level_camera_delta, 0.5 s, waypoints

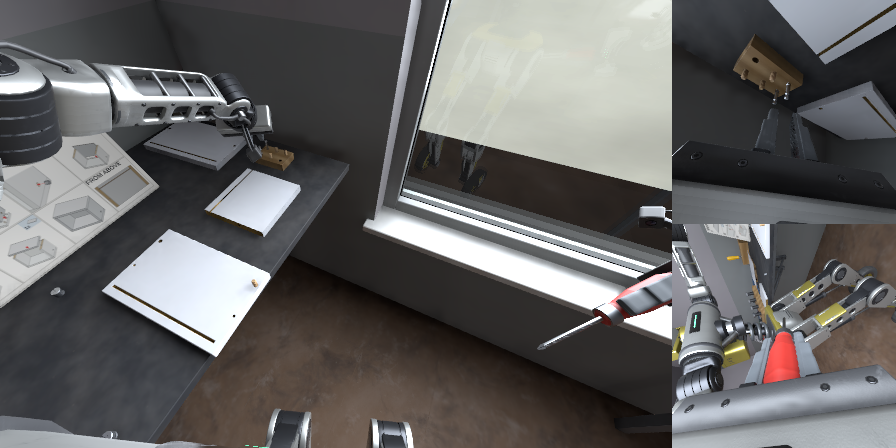R 361 325 134, -88 34 -32, 31 94 16, 27. L -205 385 607, -7 77 64, -99 1 -12, 17. Base. Head 5 50. Camera 1277, 0 77 64, 100 0 0

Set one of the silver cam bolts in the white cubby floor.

R500500500500500500490 L499501513505506502500 B500500500
